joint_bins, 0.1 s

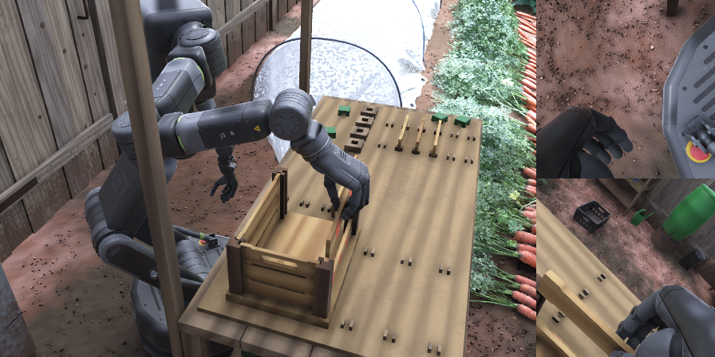R joints 103 134 -82 99 86 -71 -2, 122 -707 1057, 0 1 -100, 83 -56 -1, 3, tips 15 36 125, 22 55 126, 4 54 125, -12 50 122, -28 50 109. L joints 22 20 -97 33 66 -24 28, 170 250 411, -65 5 -76, -76 8 65, 42, tips 15 -18 125, 21 -75 125, 4 -75 125, -12 -76 122, -27 -78 109. Torso joints 326. Base. Camera -329 -1367 1672, 33 75 -57, 91 -41 -1

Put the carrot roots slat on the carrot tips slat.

128 128 127 127 128 128 130 0 128 128 128 128 128 128 128 128 128 128 128 128 128 128 128 128 128 128 128 128 128 128 110 128 128 128 128 128 128 128 128 128 128 128 128 128 128 128 128 128 128 128
